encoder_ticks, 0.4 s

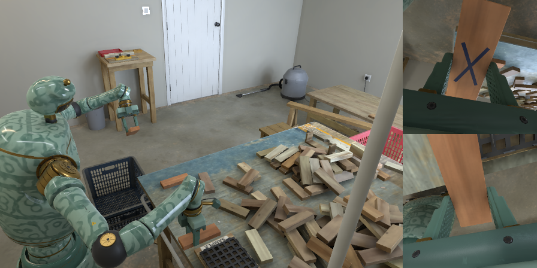R joints 63 76 -44 103 122 -119 63, 473 -457 120, 0 0 -100, 0 -100 0, 46. L joints 61 64 -32 104 144 -112 162, 489 289 189, -1 -59 -81, 100 0 -1, 46. Torso joints 202. Base. Camera 154 -1117 935, 41 77 -48, 88 -47 0
2760,2912,1548,3219,3437,691,2767,46,2743,2776,1689,3234,3690,771,3886,46,202,0,0,2048

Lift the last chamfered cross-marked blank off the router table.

2760,2913,1548,3222,3438,691,2768,36,2742,2778,1689,3235,3691,771,3886,36,202,35,-48,2063
